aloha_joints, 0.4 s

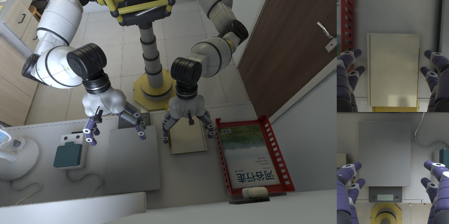R joints 75 28 -54 92 56 -108 146, 860 -266 946, 35 -5 -93, -15 -99 0, 187, tips 29 -106 235, 29 106 235, -29 106 235, -29 -106 235. L joints 74 9 -59 73 -128 97 -47, 905 37 852, 32 -5 -95, -16 -99 0, 186, tips 29 106 235, 29 -106 234, -29 -106 234, -29 106 234. Torso joints 523. Camera 1181 -85 1629, -47 7 -88, 25 97 -6
[1.297, 0.152, -1.038, 1.269, -2.241, 1.695, -0.824, 0.92, 0.029, 0.106, 0.235, 0.029, -0.106, 0.234, -0.029, -0.106, 0.234, -0.029, 0.106, 0.234, 1.314, 0.496, -0.937, 1.597, 0.981, -1.883, 2.546, 0.93, 0.029, -0.106, 0.235, 0.029, 0.106, 0.235, -0.029, 0.106, 0.235, -0.029, -0.106, 0.235, 0.523]

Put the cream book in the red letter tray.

[1.296, 0.152, -1.038, 1.269, -2.241, 1.694, -0.824, 0.76, 0.029, 0.093, 0.235, 0.029, -0.085, 0.234, -0.029, -0.093, 0.234, -0.029, 0.092, 0.235, 1.314, 0.496, -0.937, 1.598, 0.981, -1.883, 2.546, 0.93, 0.029, -0.106, 0.234, 0.029, 0.106, 0.235, -0.029, 0.106, 0.235, -0.029, -0.107, 0.235, 0.523]
